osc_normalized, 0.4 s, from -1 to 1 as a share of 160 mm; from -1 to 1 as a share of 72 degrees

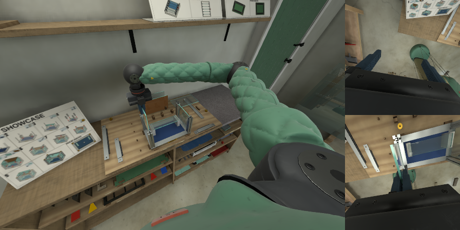R 622 -102 1119, 0 0 -100, 1 -100 0, 4. L 495 602 1434, 0 0 -100, 0 -100 0, 110. Base. Head -27 43. Camera 134 -34 1537, 64 -33 -69, -45 -89 1

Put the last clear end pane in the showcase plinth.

[0.001, -0.003, -0.227, 0.000, 0.000, 0.000, 1.00, 0.000, 0.000, 0.000, 0.000, 0.000, 0.000, -1.00, 0.000, 0.000, 0.000, 0.000, 0.000]
